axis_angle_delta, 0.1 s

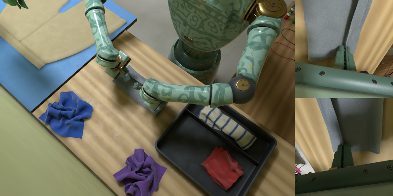R 499 -116 19, -35 2 -94, 94 0 -35, 2. L 500 101 20, -35 1 -94, -94 0 35, 2. Base. Camera 856 304 933, -32 -26 -91, -65 76 1

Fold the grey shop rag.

right position: -0.1 0.0 0.0; rotation: -0.02 -1.00 0.02 1.0; gripper: 0.0
left position: -0.2 0.0 0.0; rotation: 0.27 -0.96 -0.02 1.0; gripper: 0.1
base: 0.0 0.0 0.0
